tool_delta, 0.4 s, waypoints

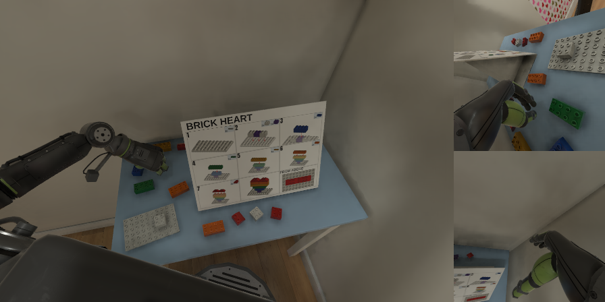R 249 102 442, 0 100 -1, 25 1 97, 96, tips 15 -12 123, 21 106 124, 4 106 125, -13 107 122, -28 104 102. L -241 597 361, -3 96 28, -97 -9 23, 4, tips 15 -37 125, 24 -57 126, 6 -57 126, -10 -40 66, -21 -39 60. Base. Camera 652, 0 80 59, 100 0 0

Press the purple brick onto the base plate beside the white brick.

R500500500 L497501485500500500499t500500500i500500500m500500500r500500500l500500500 B500500500
